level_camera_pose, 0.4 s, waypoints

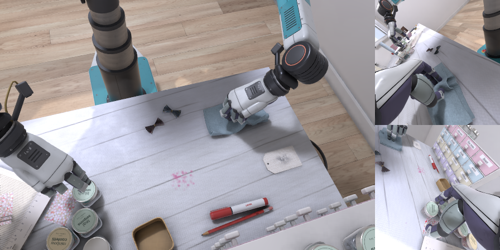R -217 572 189, 0 100 0, 88 0 -47, 64, tips 15 8 122, 24 87 123, 6 87 123, -8 31 78, -18 32 71. L 160 642 390, -2 100 -1, 97 2 25, 17, tips 16 -34 119, 24 -67 122, 6 -66 121, -8 -30 73, -17 -31 64. Camera 1405, 4 88 48, 100 -5 0
R446643297500600500588500453064t500500500i500500500m500500500r500500500l500500500 L540660347498600499597502525017t500500500i500500500m500500500r500500500l500500500

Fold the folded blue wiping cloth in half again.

Rt500499500l501500500 L540662348500600500597500526000t503477491i498516496m499515496r500502494l501500495
